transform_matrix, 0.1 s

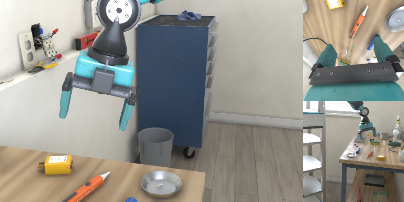R 478 419 161, 11 23 -97, -41 -87 -26, 94. Camera -41 614 386, 80 -48 -34, -52 -86 0
matrix: 0.903 -0.414 0.114 0.478 -0.430 -0.872 0.234 0.419 0.003 -0.260 -0.966 0.161; gripper: 0.094

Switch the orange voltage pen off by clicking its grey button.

done
